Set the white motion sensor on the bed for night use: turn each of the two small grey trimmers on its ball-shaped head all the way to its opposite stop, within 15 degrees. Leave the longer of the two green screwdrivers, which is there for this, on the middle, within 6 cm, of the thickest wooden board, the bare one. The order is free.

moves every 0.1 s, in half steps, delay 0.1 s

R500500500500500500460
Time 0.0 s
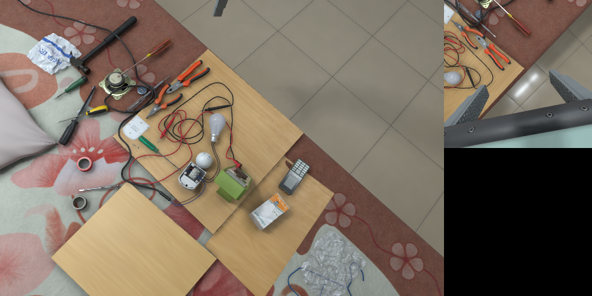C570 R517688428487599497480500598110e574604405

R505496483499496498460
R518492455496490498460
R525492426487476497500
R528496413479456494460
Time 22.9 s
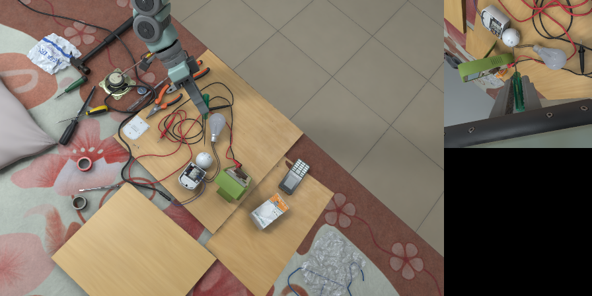C570 R514715353552568448498562579017e517628396

hold
R500500500
hold
hold
R507504493
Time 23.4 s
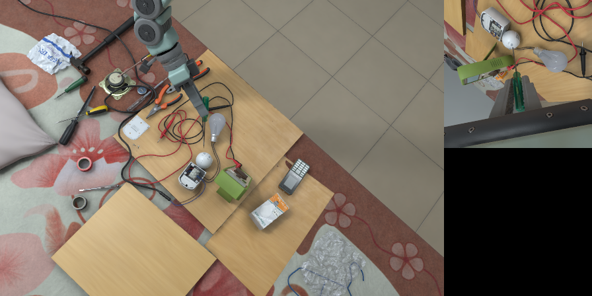C570 R514715352551569448497561579017e517628395

R510508487500502500500
R508510486
R501510490
R498508493
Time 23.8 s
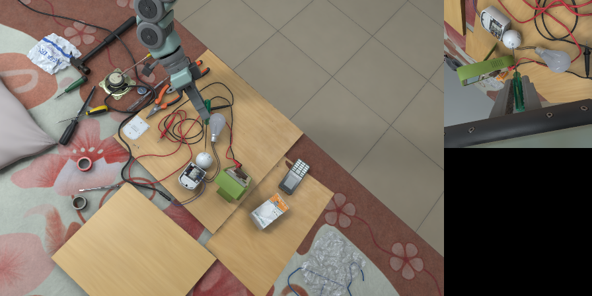C570 R515717350551568448498561579017e517629394

R497504494
R497502497
hold
R497502500
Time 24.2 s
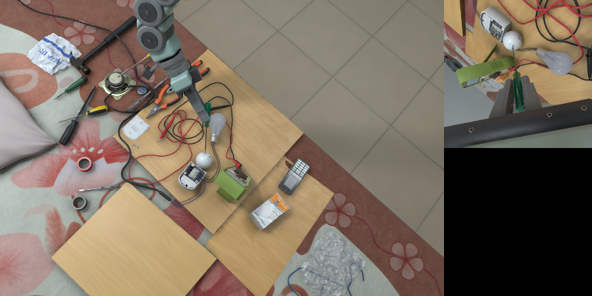C570 R515718349551568448498561579017e517629393

hold
R496502499
hold
hold
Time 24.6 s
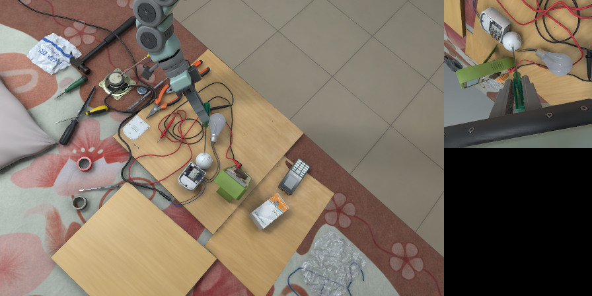C570 R515718349551568448498562579017e516629393

hold
hold
hold
hold
R504500498499486516500
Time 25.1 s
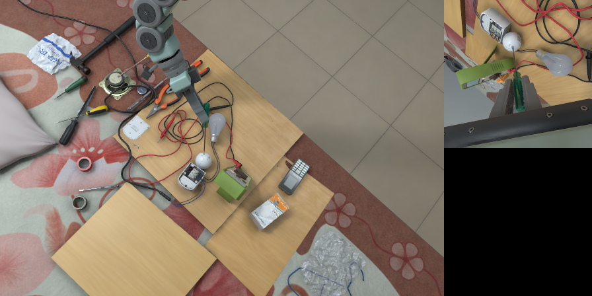C570 R514718349551569448498561579017e516629393

R508502500498472534500
R514504497497466541500
R513506501497466541500
R510506504494466541500
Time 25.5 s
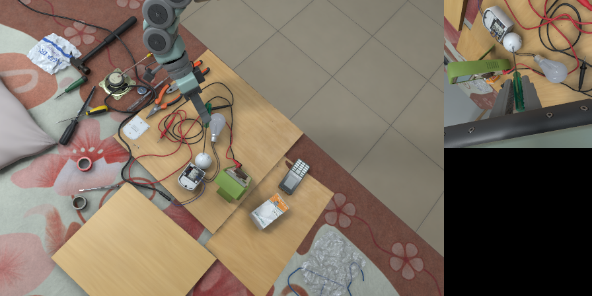C570 R516719349544577455474560576017e526629391

R511506505494464541500
R511510505494464541500
R504510504492464540500
R507512510491464538500e552494533
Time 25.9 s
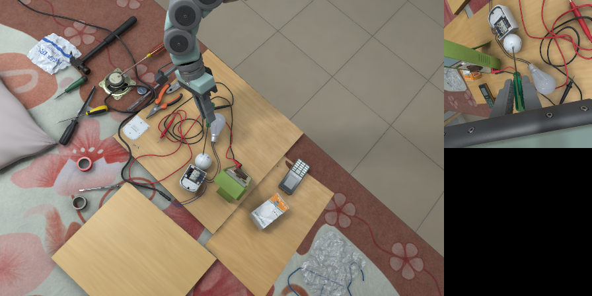C570 R517720350530587461440549563017e541628392

R500510511492464540500
R499508510494462538500
R497508506495460534500
R492506506498458534500
